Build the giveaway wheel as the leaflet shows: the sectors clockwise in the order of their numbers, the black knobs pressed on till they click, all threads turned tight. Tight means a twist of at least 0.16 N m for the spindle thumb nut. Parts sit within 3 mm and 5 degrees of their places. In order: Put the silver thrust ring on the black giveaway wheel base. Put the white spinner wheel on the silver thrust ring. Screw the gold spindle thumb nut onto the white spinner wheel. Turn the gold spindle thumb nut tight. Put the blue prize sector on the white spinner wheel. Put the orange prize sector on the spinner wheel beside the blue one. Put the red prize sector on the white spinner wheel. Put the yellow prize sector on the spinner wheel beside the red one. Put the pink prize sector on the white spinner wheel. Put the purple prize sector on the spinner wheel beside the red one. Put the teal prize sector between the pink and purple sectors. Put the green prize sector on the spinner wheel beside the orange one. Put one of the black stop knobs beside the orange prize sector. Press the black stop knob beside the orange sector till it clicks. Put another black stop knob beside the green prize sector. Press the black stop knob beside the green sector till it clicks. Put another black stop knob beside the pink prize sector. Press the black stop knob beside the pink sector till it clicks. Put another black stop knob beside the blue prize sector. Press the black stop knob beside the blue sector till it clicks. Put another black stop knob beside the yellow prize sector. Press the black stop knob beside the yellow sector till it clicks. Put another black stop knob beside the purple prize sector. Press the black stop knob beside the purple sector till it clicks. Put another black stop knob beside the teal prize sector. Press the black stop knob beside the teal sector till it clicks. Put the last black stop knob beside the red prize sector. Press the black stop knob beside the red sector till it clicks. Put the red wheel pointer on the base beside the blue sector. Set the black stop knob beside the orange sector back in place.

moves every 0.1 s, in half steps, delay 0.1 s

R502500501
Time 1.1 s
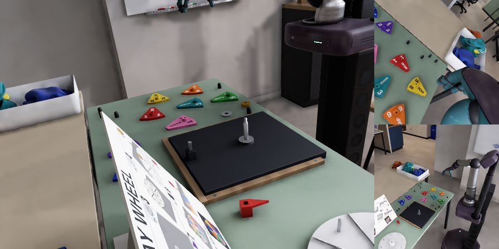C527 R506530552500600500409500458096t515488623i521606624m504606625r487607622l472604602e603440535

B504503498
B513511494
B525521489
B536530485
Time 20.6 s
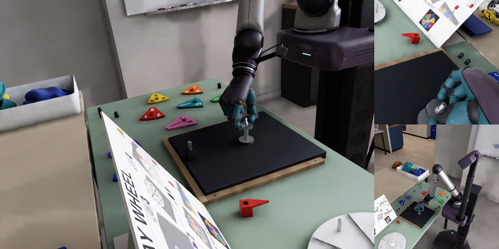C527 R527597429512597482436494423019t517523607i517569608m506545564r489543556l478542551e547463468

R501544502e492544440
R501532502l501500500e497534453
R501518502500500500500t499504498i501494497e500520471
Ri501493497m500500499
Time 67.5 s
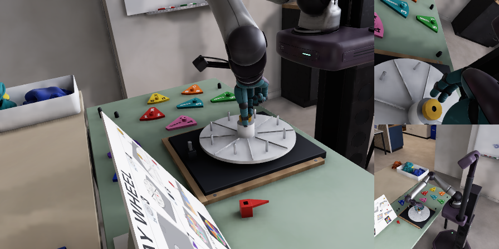C527 R527587429500600499503501600042t515519625i524576626m506576625r490540566l478539560e517495478

R501498502502352501500
R502498501500352500500
R502496501500352500500
R504496501499354502500e510454567
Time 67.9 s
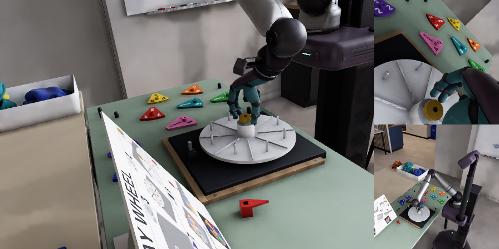C527 R527587429500600500429500570042t515519625i524576626m506576625r490540566l478539560e521485481

R503498503499354502500
R503498503499354502500
R503498503500352500500e512462626
R503498503500352500500
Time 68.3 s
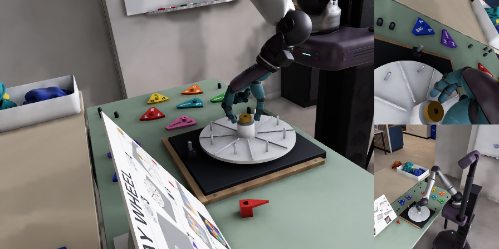C527 R527587429500600500400500496042t515519625i524576626m506576625r490540566l478539560e523478496

R503498503498352499500
R503498505498354499500e537468619
R503498505498356499500
R501498504498362499500
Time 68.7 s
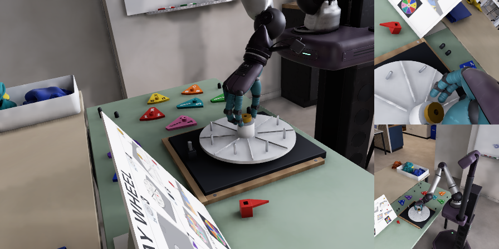C527 R527587429500600502435501424042t515519625i524576626m506576625r490540566l479539560e528473514

R499496502496366501500
R498494499494364498500
R498492499496360499500
R497494503499356498500
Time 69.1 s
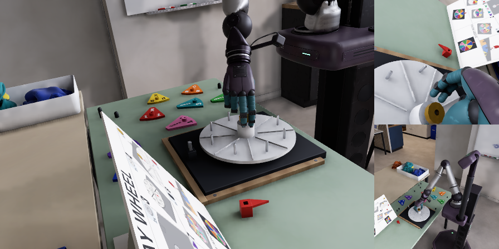C527 R528587429499600500507500400042t515519625i524576626m506576625r490540566l479539560e536463504

R498496508502354499500
R498498508502354499500
R498498508502354499500
R496500505502354499500
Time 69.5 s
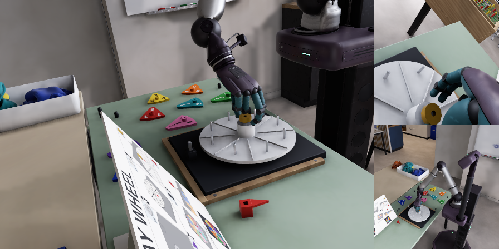C527 R528586429499600499577500437042t515518625i524576626m506576625r490540566l479539560e531468493

R497500503504354499500e475552412
R498500501504354501500
R498498499502354501500
R499498498502354501500
